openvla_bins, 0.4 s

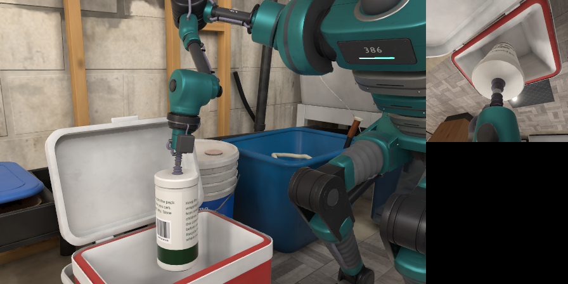R -78 67 737, -14 97 17, 91 6 41, 0. Camera 675, 0 -97 -23

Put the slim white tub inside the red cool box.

132 202 144 130 128 129 0
